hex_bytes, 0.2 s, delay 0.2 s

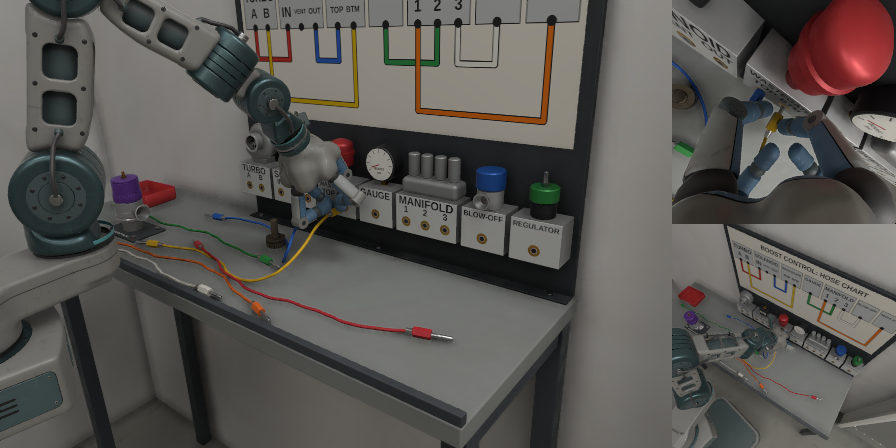R -11 335 948, 41 83 39, 67 2 -74, 34, tips 0 -33 160, 1 0 152, 0 20 124, -21 0 124. Base. Camera 431, -2 36 93, 100 5 0

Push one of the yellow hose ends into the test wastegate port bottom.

800800800800800800B948007DE807800800800800800800800800800800800800
